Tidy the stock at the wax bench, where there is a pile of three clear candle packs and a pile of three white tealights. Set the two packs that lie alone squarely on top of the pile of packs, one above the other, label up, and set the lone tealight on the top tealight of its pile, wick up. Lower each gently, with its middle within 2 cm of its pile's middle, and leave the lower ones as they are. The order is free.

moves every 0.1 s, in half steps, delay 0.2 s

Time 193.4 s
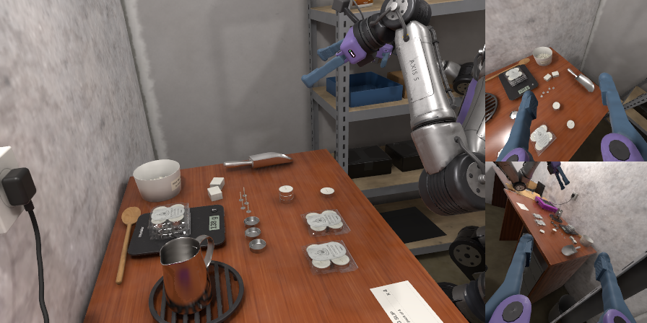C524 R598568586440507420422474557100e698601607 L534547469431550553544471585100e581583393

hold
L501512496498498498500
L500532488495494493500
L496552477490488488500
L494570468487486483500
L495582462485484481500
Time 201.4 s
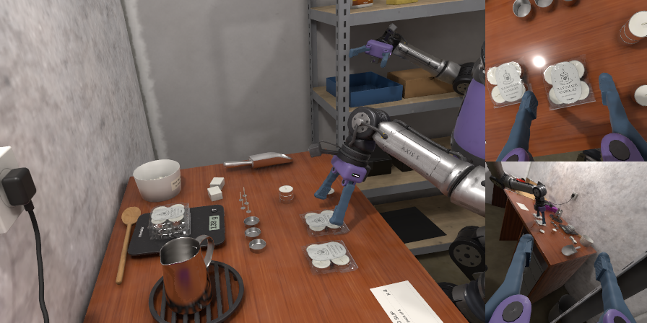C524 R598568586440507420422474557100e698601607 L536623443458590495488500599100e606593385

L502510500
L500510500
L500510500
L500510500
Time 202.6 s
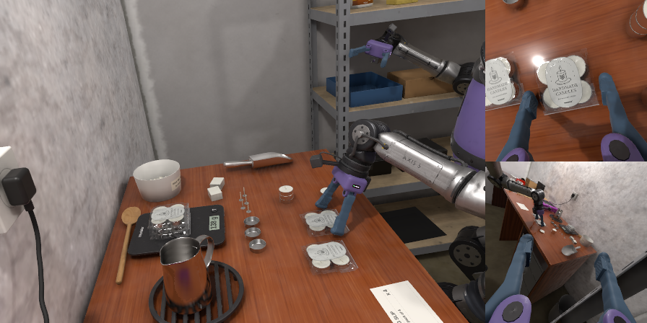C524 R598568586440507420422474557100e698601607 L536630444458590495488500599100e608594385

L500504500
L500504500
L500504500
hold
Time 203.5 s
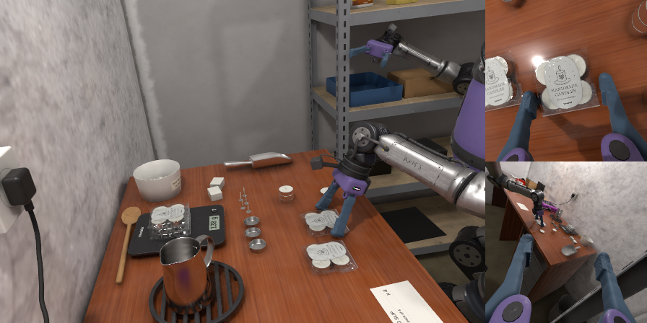C524 R598568586440507420422474557100e698601607 L536631444457590495488500599100e609595385

hold
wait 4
L500498500500500500474
hold
L500498500
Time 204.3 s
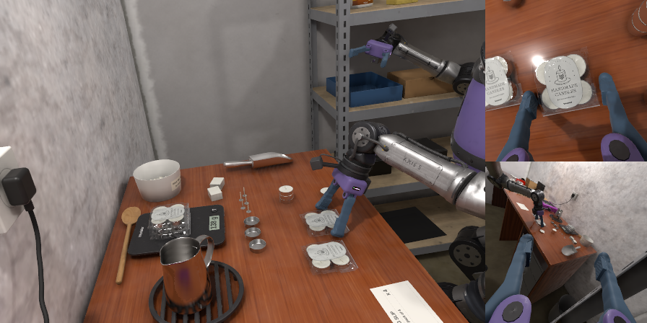C524 R598568586440507420422474557100e698601607 L536631444458590495488500599100e609594385

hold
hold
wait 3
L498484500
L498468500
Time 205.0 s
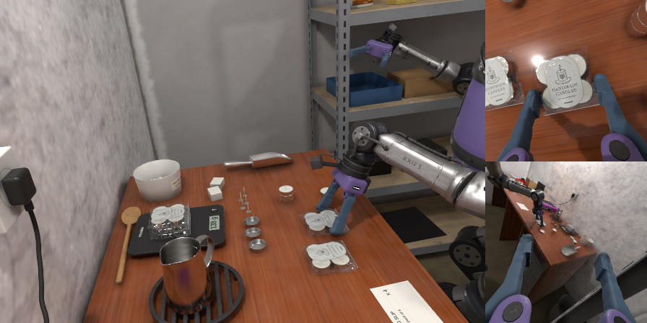C524 R598568586440507420422474557100e698601607 L536631444458590495488500599087e609594385

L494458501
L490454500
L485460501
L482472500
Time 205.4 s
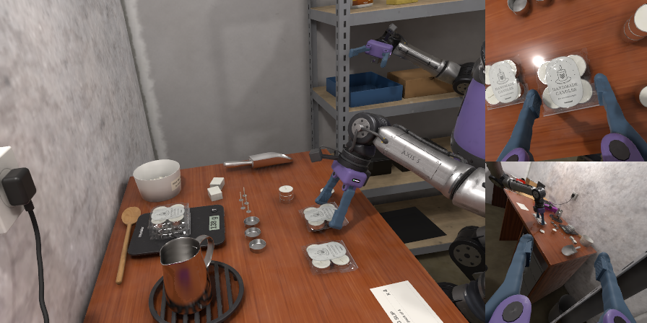C524 R598568586440507420422474557100e698601607 L536625444458590495488500599089e606593384

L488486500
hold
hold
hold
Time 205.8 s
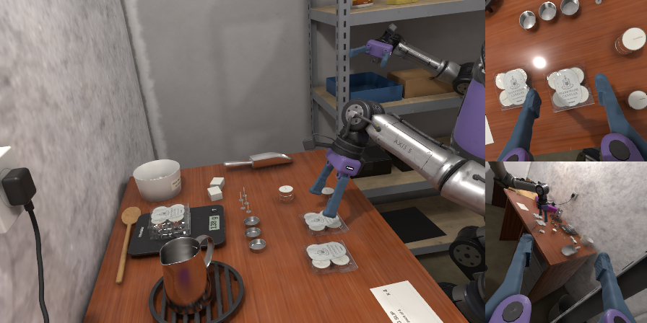C524 R598568586440507420422474557100e698601607 L533618444458591495488500599088e601591385

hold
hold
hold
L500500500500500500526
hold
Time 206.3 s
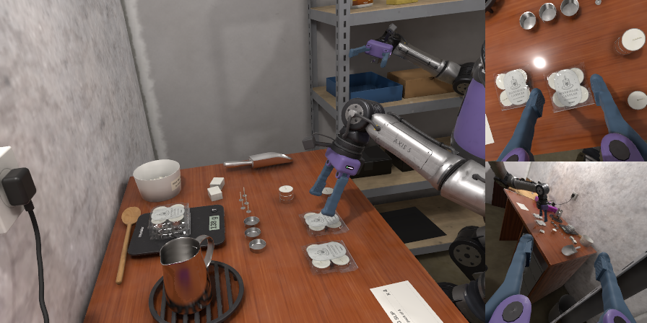C524 R598568586440507420422474557100e698601607 L533618444458590495488500599074e601591384

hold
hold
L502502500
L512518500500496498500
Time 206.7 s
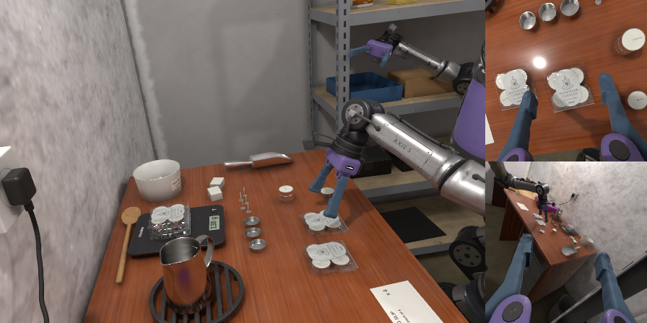C524 R598568586440507420422474557100e698601607 L533618444458590495488500599100e601591384

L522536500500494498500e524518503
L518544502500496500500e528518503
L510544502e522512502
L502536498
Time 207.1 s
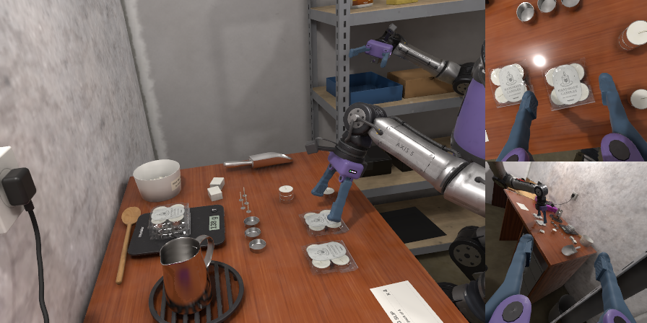C524 R598568586440507420422474557100e698601607 L535622444459591494485500599100e604593385

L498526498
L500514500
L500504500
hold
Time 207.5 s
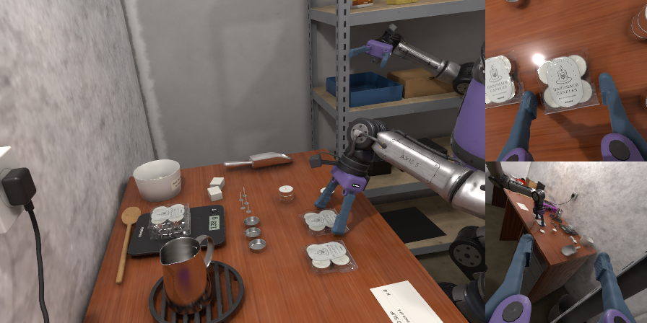C524 R598568586440507420422474557100e698601607 L536630444459591494485500599100e607594385

L500500500500500500474
hold
hold
hold
hold
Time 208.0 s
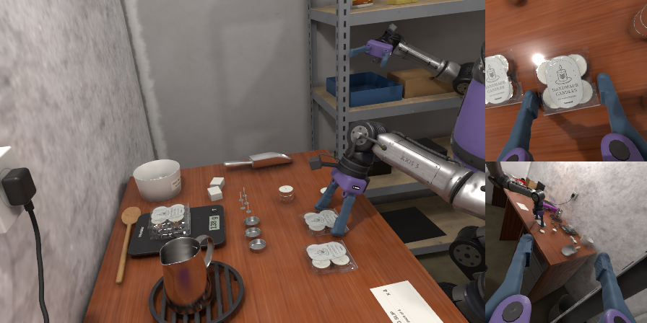C524 R598568586440507420422474557100e698601607 L536631444458591494485500599088e608594385

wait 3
L500490500
L498476500
L494462501
L491454502
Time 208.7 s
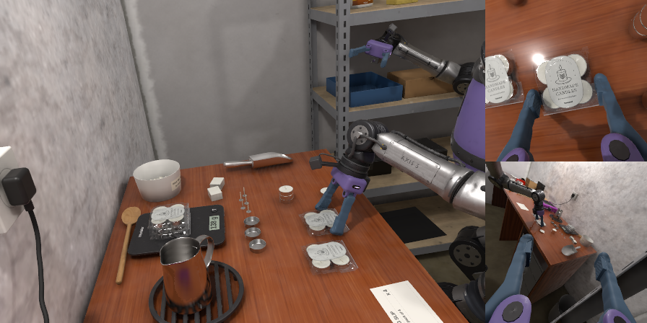C524 R598568586440507420422474557100e698601607 L536630444459591494485500599087e607594385

L485456501
L480464500e474494507
L486480499
L496494499
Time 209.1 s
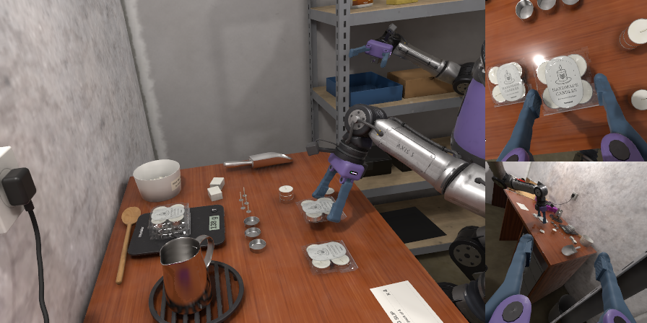C524 R598568586440507420422474557100e698601607 L534621444459591494485500599087e602592385

hold
hold
L477490502
L451478503
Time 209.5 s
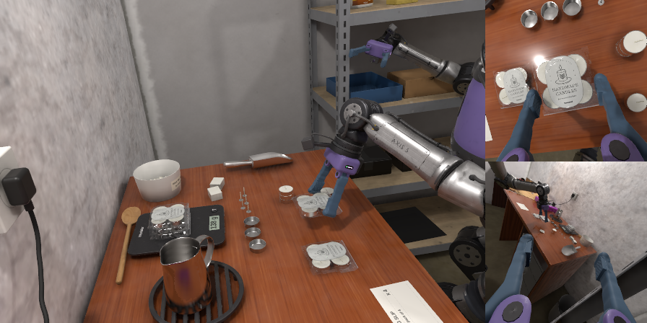C524 R598568586440507420422474557100e698601607 L532618444459591493485500599087e601592386

L432474503
L422474505500502500500
L411476505e441474521
L408480502502502502500e444476526
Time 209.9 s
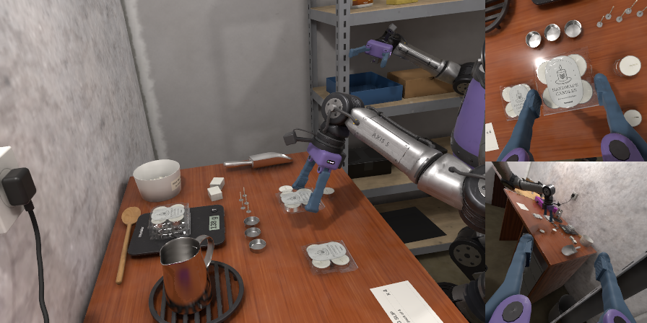C524 R598568586440507420422474557100e698601607 L521614444459591493485501599087e592588387

L407482504502504502500e448478528
L407484504e448482535
L405488504e451488543
L405492504500502502500e453494552
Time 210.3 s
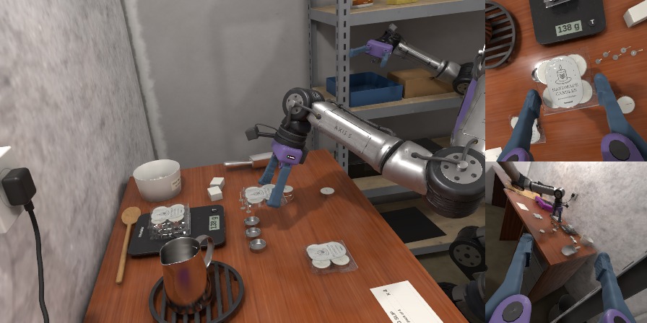C524 R598568586440507420422474557100e698601607 L500610445459591494487500599087e579582393

L413494505e457498555
L421498507
L434498505499502504500
L450500504
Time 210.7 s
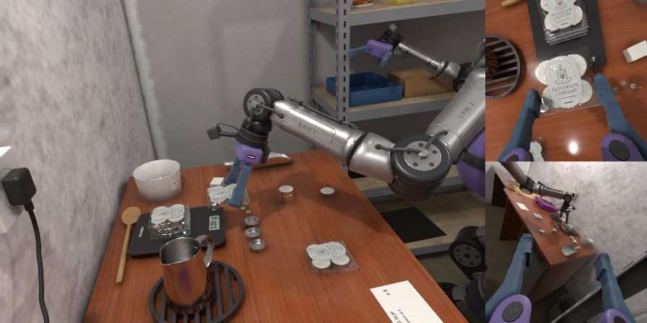C524 R598568586440507420422474557100e698601607 L480608446459591494487500599087e568580405

L473500503500502502500
hold
hold
hold
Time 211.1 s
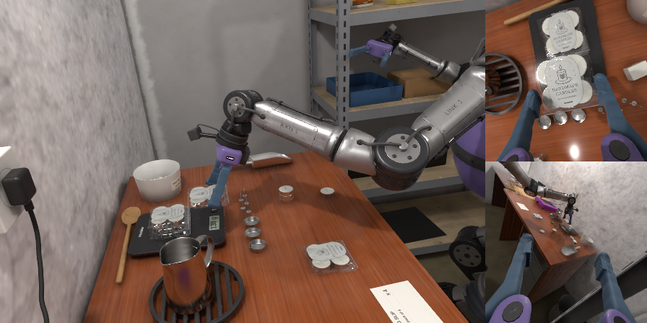C524 R598568586440507420422474557100e698601607 L471608446458591495489501599087e562579413

L473502501
L447502502502500500500
L432500503
L428500502
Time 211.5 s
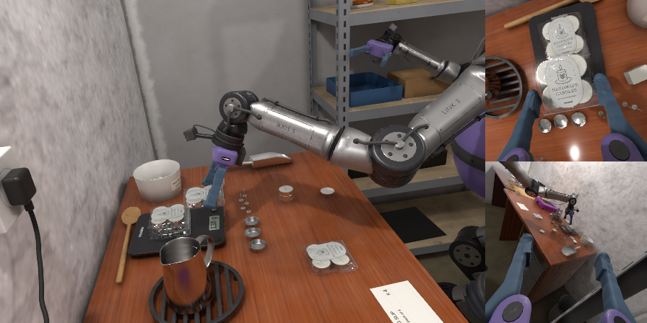C524 R598568586440507420422474557100e698601607 L467608446458591495489500599087e561578415

L433500501500498502500
L443504501
L457512502500500502500
L471518502
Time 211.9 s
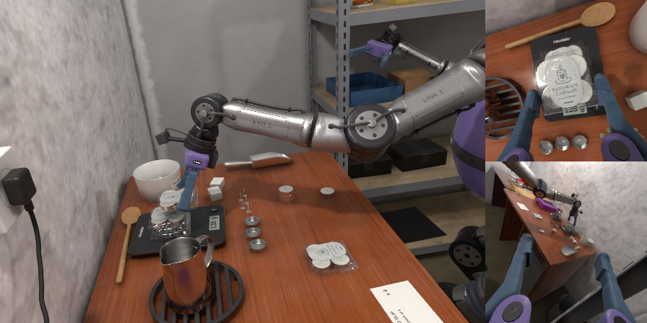C524 R598568586440507420422474557100e698601607 L452608447458591496488499599087e553571429

L485524501
L494526501
L498522500
L500514502
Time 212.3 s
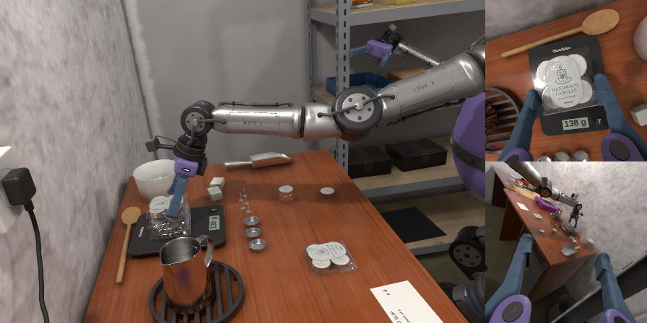C524 R598568586440507420422474557100e698601607 L447613447458591495488499599087e550565439

L500508500
L500506500500500500513
hold
hold
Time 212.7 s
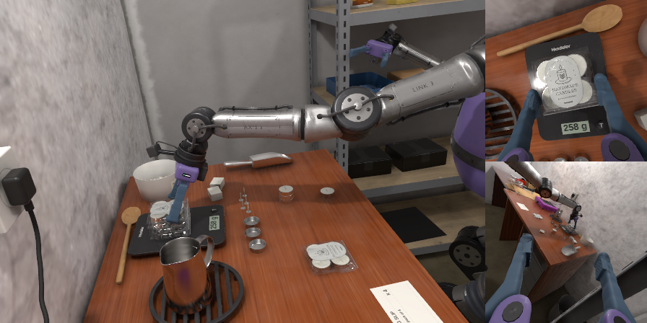C524 R598568586440507420422474557100e698601607 L447616447458590495488500599087e550565440

hold
hold
hold
L500478498
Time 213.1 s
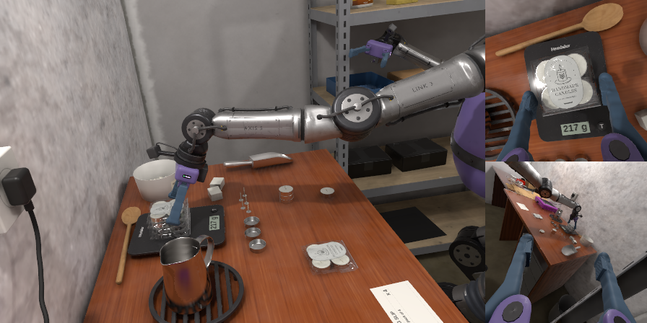C524 R598568586440507420422474557100e698601607 L447616447458591495488499599100e550565440

L502460498
L513456494
L531466490
L551480479
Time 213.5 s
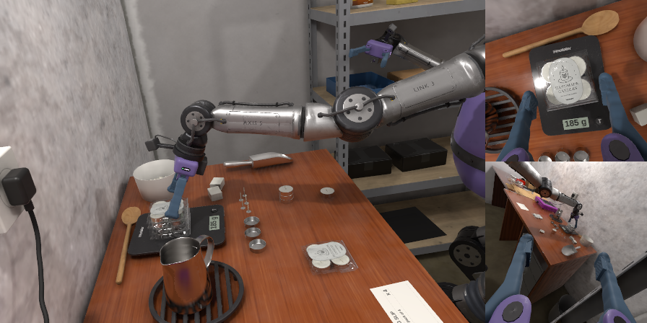C524 R598568586440507420422474557100e698601607 L447610447458590496488499599100e550565439

L571490473
L586498468
L595506464
L595508464e562512400
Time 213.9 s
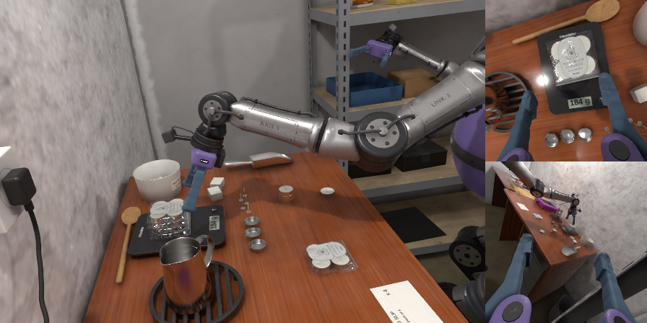C524 R598568586440507420422474557100e698601607 L460606442457590495488500599100e556574422

L590508467e560500412
L589510471501502496500e561504426
L590510469e566524444
L592510465e572534453
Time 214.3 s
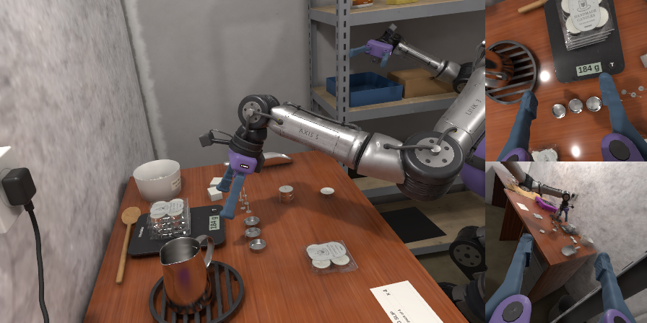C524 R598568586440507420422474557100e698601607 L481608434457590495488500599100e570577400

L597510464e578536458
L599510462e583530461
L599510460498500498500
L598510460
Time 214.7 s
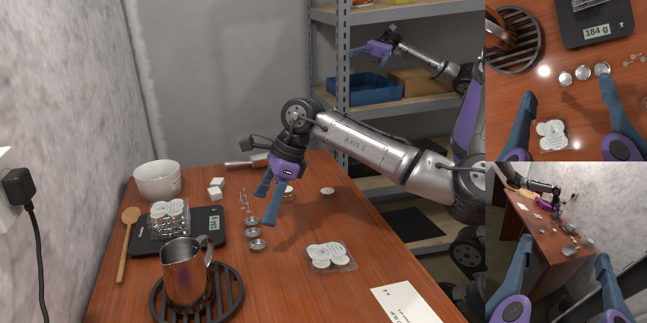C524 R598568586440507420422474557100e698601607 L502610427457590496489499599100e586584388

L599510460
L595512464
L582518467
L565522472
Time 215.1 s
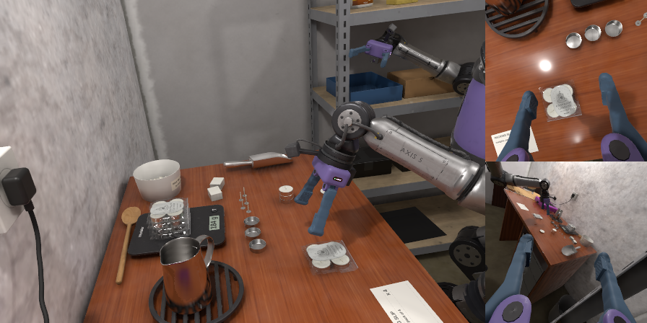C524 R598568586440507420422474557100e698601607 L524611419457590496490499599100e607591383

L543528480e558516505
L523528488e537514507
L509516496
L502504498
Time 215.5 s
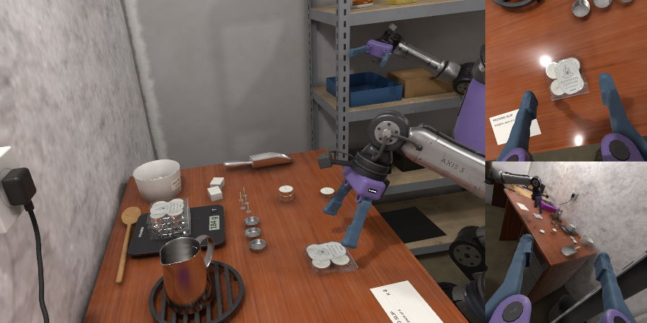C524 R598568586440507420422474557100e698601607 L536616413458591496489500599100e625596383

hold
hold
L494522499
L488546498
L486550497
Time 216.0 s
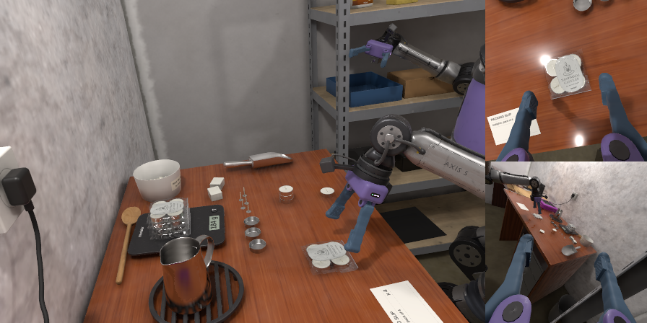C524 R598568586440507420422474557100e698601607 L536618413458591496489500599100e627597383

L488544500
L492534500
L494524499
L498512500
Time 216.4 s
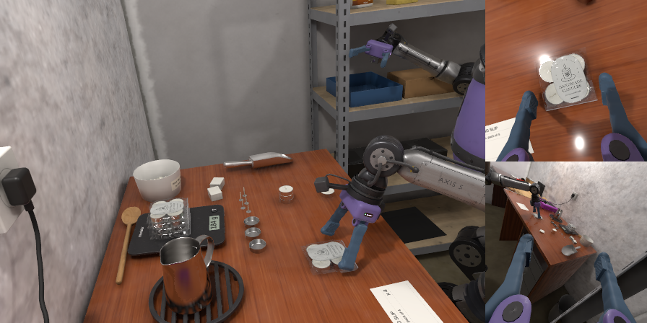C524 R598568586440507420422474557100e698601607 L534629413459591496489500599100e628598384

hold
hold
L500500500500500500470
hold
hold
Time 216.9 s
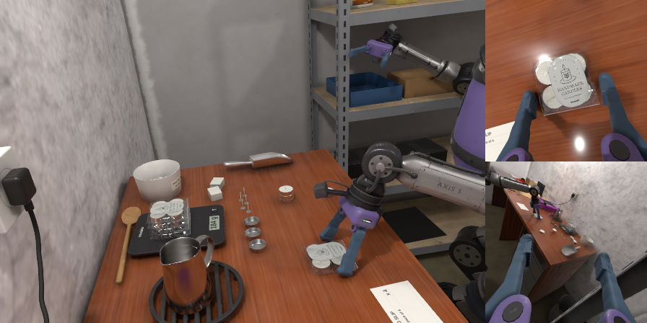C524 R598568586440507420422474557100e698601607 L533631413458591496489500599100e628598385

hold
hold
hold
hold
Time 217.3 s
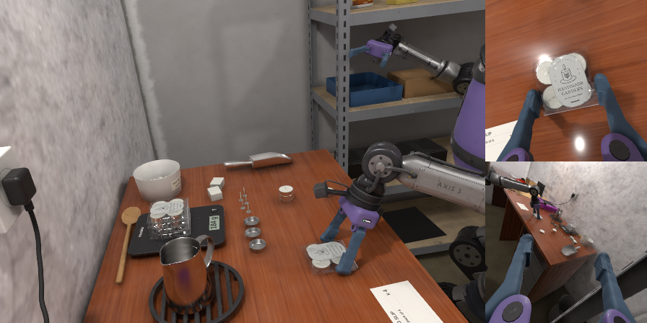C524 R598568586440507420422474557100e698601607 L533631413458591496489500599087e628598385

hold
L500498500
L500488500
L498476500e494500501
L496464501e484498499
L491454502
L485456505
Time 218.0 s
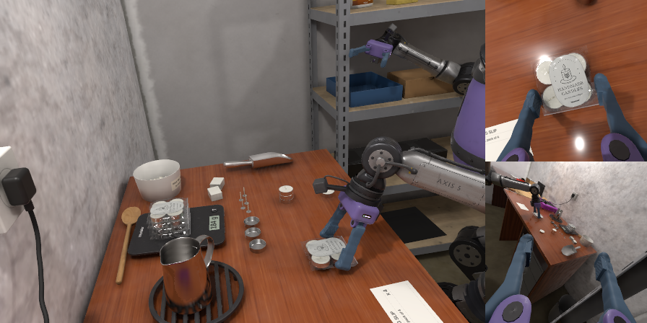C524 R598568586440507420422474557100e698601607 L533627413458591496489500599087e627598384

L482464507
L489480506
L496494501
hold
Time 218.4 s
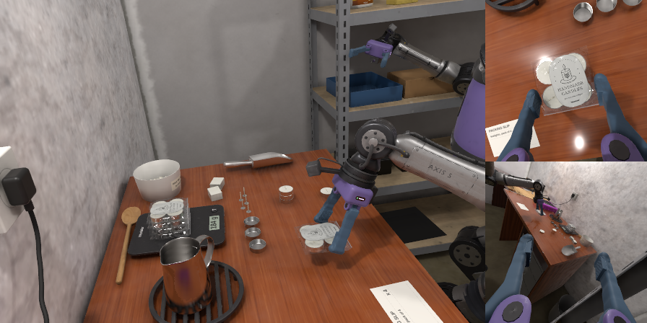C524 R598568586440507420422474557100e698601607 L530618414458591496489500599087e621596383

hold
L476486509
L449472521
L429466529e413476505
L418466535e404470510
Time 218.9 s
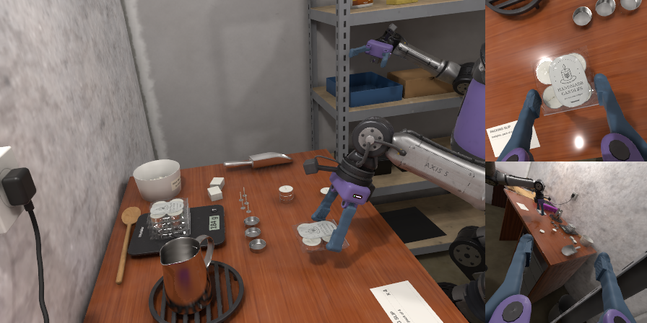C524 R598568586440507420422474557100e698601607 L527617415458591496489500599087e617595383

L409468537e402458511
L404472540500502502500e407450516
L402478540
L404482540
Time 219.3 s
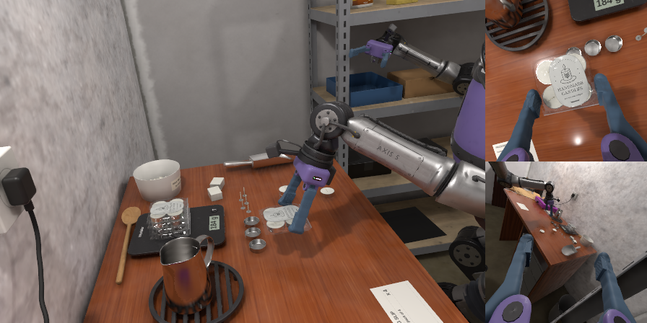C524 R598568586440507420422474557100e698601607 L510610422459591495489500599087e596587385

L411488536
L420490533
L422494532e446484548
L420496531
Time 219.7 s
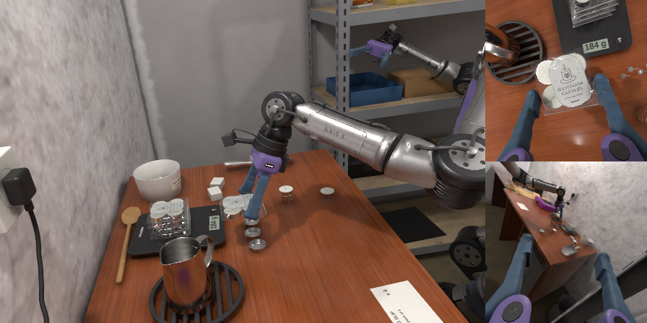C524 R598568586440507420422474557100e698601607 L489606430459591494489501599087e577574390

L416498534502502502500
L411500540
L410502541
L419502539499502504500
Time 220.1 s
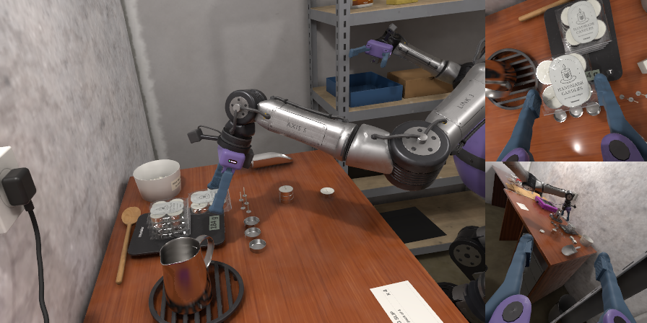C524 R598568586440507420422474557100e698601607 L471605437459591496490500599087e564573405

L430502535
L444508528
L457514522
L477522516
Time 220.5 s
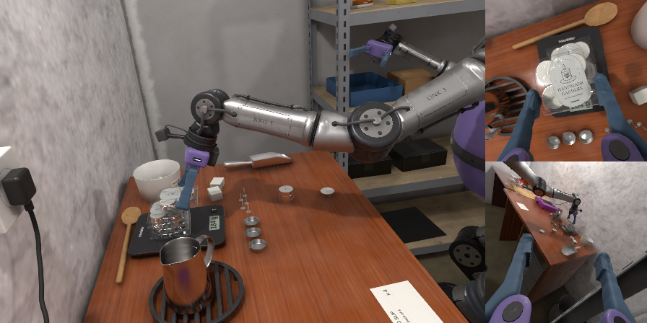C524 R598568586440507420422474557100e698601607 L453605444459591496490500600087e553568428

L492528511
L497526506
L499516504
L499508504
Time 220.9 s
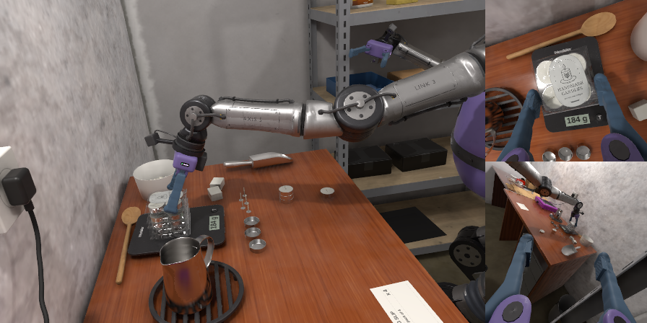C524 R598568586440507420422474557100e698601607 L447610447458591496490500600087e550564437

L500506502500500500513
hold
hold
hold
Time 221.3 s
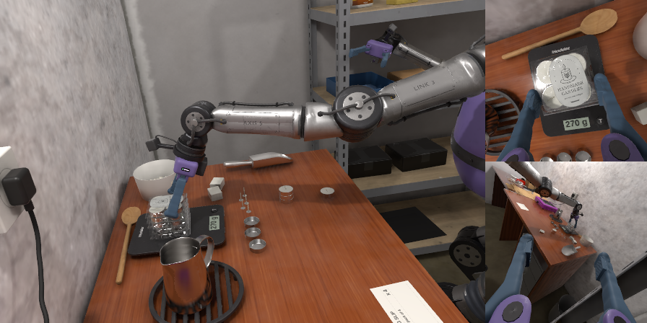C524 R598568586440507420422474557100e698601607 L447612447457590496491500600088e550564438

hold
hold
L500482500
L502462500
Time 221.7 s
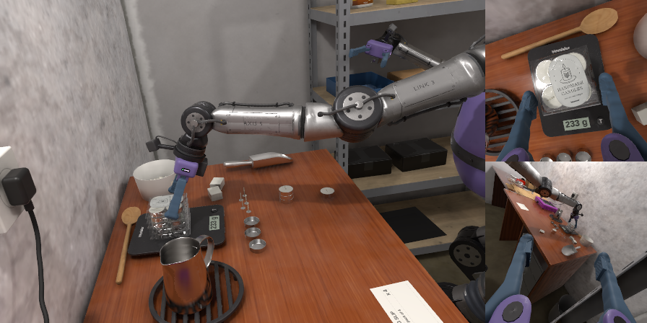C524 R598568586440507420422474557100e698601607 L447612447458590496490500600100e550564438

L512458502
L525466509
L546478515500504500500
L568490519500506498491
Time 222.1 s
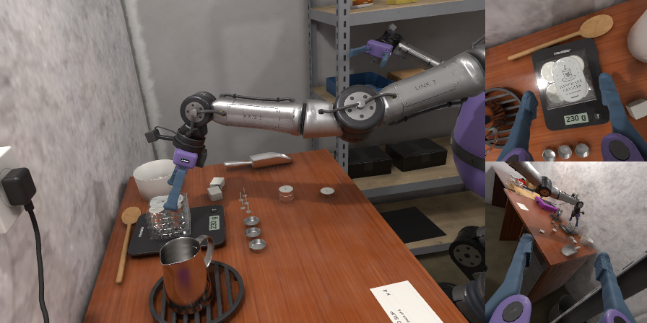C524 R598568586440507420422474557100e698601607 L448606447457590496491500600100e550564436

L585500523501508496500
L594508529501512496482
L598512529501514494500
L598512529501514494489
